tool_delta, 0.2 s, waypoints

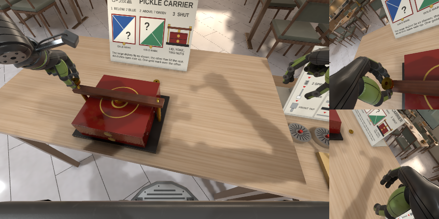R 366 286 276, 1 100 0, -38 0 93, 47, tips 15 16 124, 24 78 125, 6 78 125, -10 40 66, -21 39 59. L -299 333 345, 2 100 -1, 31 -1 -95, 20, tips 16 -28 124, 25 -65 126, 6 -60 125, -10 -43 56, -22 -42 51. Base. Head 0 55. Camera 504, 0 82 57, 100 0 0

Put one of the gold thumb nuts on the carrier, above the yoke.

R500500500500501501501t500500500i500500500m500500500r500500500l500500499 L500500504500500500485t502486496i498509498m501505498r500501500l501500500 B500500500 E500498
